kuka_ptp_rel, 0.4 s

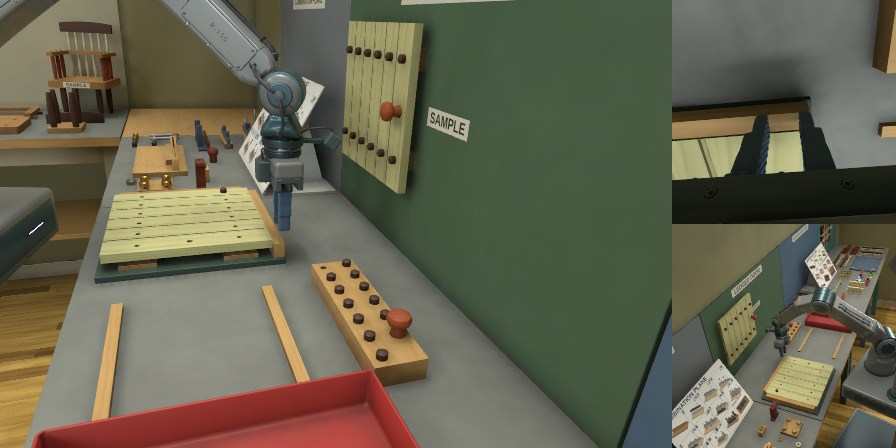R joints -38 45 -32 96 30 47 -20, 583 145 883, 0 0 -100, 22 -98 0, 25. Torso joints 526. Base. Camera 581 -662 1212, 11 92 -38, 99 -10 5

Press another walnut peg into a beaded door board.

PTP_REL {A1 10.47, A2 3.28, A3 0.20, A4 -6.98, A5 -0.18, A6 3.51, A7 -7.55}
SET_torso({t1 -1.9})
